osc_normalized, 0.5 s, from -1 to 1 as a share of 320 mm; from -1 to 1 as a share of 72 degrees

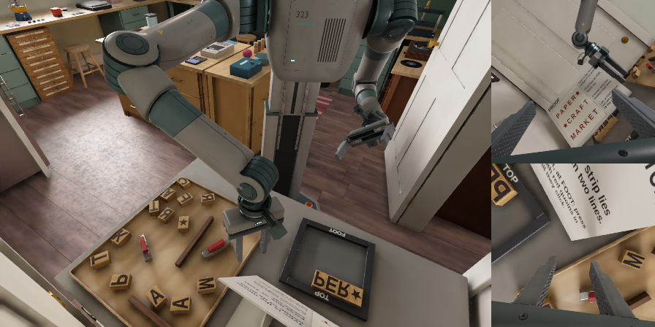R 622 -197 926, 1 0 -100, 37 -93 1, 56. L 360 128 1059, 83 -54 15, -32 -67 -67, 128. Base. Camera 968 -223 1530, -75 1 -66, 0 100 2

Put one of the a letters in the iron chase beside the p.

[0.083, -0.315, -0.037, 0.004, -0.003, -0.160, 0.13, 0.000, -0.001, 0.000, 0.000, 0.000, 0.000, -1.00, 0.000, 0.000, 0.000]
